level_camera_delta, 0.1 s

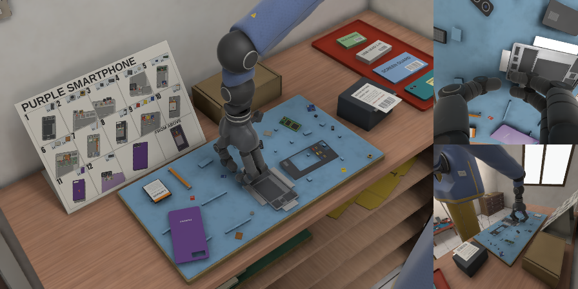R -22 999 956, -5 100 -4, 68 0 -73, 14, tips 0 -19 159, 15 17 160, -15 18 160. Camera 1034, -5 68 73, 100 8 0

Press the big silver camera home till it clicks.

R494502499499500501501t500500500i500500500m500500500
